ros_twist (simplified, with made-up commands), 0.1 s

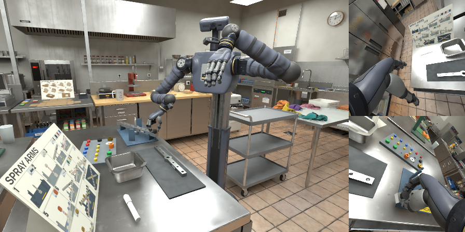R 417 -221 988, 1 1 -100, 76 -65 0, 22, tips 15 28 124, 24 64 125, 6 65 125, -10 43 57, -22 41 52. L 563 237 1327, 0 0 -100, -100 0 0, 96, tips 15 12 123, 21 -106 124, 4 -106 125, -13 -107 122, -28 -104 102. Base. Camera 1281 565 1392, -78 -57 -26, -59 81 1

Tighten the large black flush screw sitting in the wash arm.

right_twist: {linear: {x: 0.000, y: 0.000, z: 0.000}, angular: {x: 0.00, y: 0.00, z: 0.00}}
right_gripper: {position: 0.007}
right_thumb: {thumb_x: 0.000, thumb_y: 0.029, thumb_z: -0.010}
right_index: {index_x: -0.004, index_y: -0.014, index_z: -0.012}
right_middle: {middle_x: 0.000, middle_y: -0.009, middle_z: -0.010}
right_ring: {ring_x: -0.009, ring_y: 0.006, ring_z: -0.010}
right_little: {little_x: -0.006, little_y: 0.012, little_z: -0.011}
left_twist: {linear: {x: 0.000, y: 0.003, z: -0.001}, angular: {x: 0.00, y: 0.00, z: 0.00}}
left_gripper: {position: 0.096}
left_thumb: {thumb_x: 0.000, thumb_y: 0.000, thumb_z: 0.000}
left_index: {index_x: 0.000, index_y: 0.000, index_z: 0.000}
left_middle: {middle_x: 0.000, middle_y: 0.000, middle_z: 0.000}
left_ring: {ring_x: 0.000, ring_y: 0.000, ring_z: 0.000}
left_little: {little_x: 0.000, little_y: 0.000, little_z: 0.000}
cmd_vel: {linear: {x: 0.000, y: 0.000}, angular: {z: 0.00}}
